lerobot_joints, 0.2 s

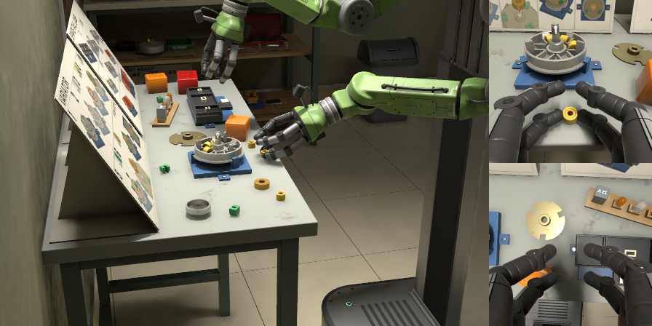R joints -11 -22 73 70 134 125 -128, 529 -117 141, 34 3 -94, 8 -100 0, 30, tips 18 -23 146, 18 23 147, -18 23 146, -18 -23 147. L joints -35 -37 16 108 115 46 -41, 450 92 29, 90 -2 -43, -2 -100 0, 10, tips 18 12 145, 18 -13 146, -18 -15 146, -18 15 146. Torso joints 755. Base. Camera 748 1464 605, -17 -90 -40, -98 19 -1
{"right_j1.pos": -11.4, "right_j2.pos": -22.5, "right_j3.pos": 72.7, "right_j4.pos": 70.0, "right_j5.pos": 133.9, "right_j6.pos": 125.0, "right_j7.pos": -127.7, "right_grip.pos": 23, "right_thumb_x.pos": 18.4, "right_thumb_y.pos": -22.7, "right_thumb_z.pos": 146.4, "right_index_x.pos": 18.4, "right_index_y.pos": 22.8, "right_index_z.pos": 146.8, "right_middle_x.pos": -18.4, "right_middle_y.pos": 23.2, "right_middle_z.pos": 146.3, "right_ring_x.pos": -18.4, "right_ring_y.pos": -23.2, "right_ring_z.pos": 146.9, "left_j1.pos": -35.5, "left_j2.pos": -37.2, "left_j3.pos": 15.8, "left_j4.pos": 108.5, "left_j5.pos": 115.1, "left_j6.pos": 46.3, "left_j7.pos": -40.6, "left_grip.pos": 8, "left_thumb_x.pos": 18.4, "left_thumb_y.pos": 12.3, "left_thumb_z.pos": 145.5, "left_index_x.pos": 18.4, "left_index_y.pos": -13.4, "left_index_z.pos": 145.5, "left_middle_x.pos": -18.4, "left_middle_y.pos": -15.4, "left_middle_z.pos": 145.7, "left_ring_x.pos": -18.4, "left_ring_y.pos": 15.3, "left_ring_z.pos": 145.9, "t1.pos": 754.7, "forward.pos": 0.0, "left.pos": 0.0, "turn_left.pos": 0.0}

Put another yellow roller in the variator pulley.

{"right_j1.pos": -11.4, "right_j2.pos": -22.5, "right_j3.pos": 72.7, "right_j4.pos": 70.0, "right_j5.pos": 133.9, "right_j6.pos": 125.0, "right_j7.pos": -127.7, "right_grip.pos": 23, "right_thumb_x.pos": 18.4, "right_thumb_y.pos": -22.8, "right_thumb_z.pos": 146.4, "right_index_x.pos": 18.4, "right_index_y.pos": 22.9, "right_index_z.pos": 146.7, "right_middle_x.pos": -18.4, "right_middle_y.pos": 23.3, "right_middle_z.pos": 146.2, "right_ring_x.pos": -18.4, "right_ring_y.pos": -23.3, "right_ring_z.pos": 146.8, "left_j1.pos": -35.5, "left_j2.pos": -37.2, "left_j3.pos": 15.9, "left_j4.pos": 108.5, "left_j5.pos": 115.1, "left_j6.pos": 46.3, "left_j7.pos": -40.6, "left_grip.pos": 3, "left_thumb_x.pos": 18.4, "left_thumb_y.pos": 8.3, "left_thumb_z.pos": 144.3, "left_index_x.pos": 18.4, "left_index_y.pos": -6.9, "left_index_z.pos": 143.8, "left_middle_x.pos": -18.4, "left_middle_y.pos": -7.7, "left_middle_z.pos": 143.5, "left_ring_x.pos": -18.4, "left_ring_y.pos": 7.7, "left_ring_z.pos": 143.6, "t1.pos": 754.7, "forward.pos": -0.2, "left.pos": 0.1, "turn_left.pos": 0.0}
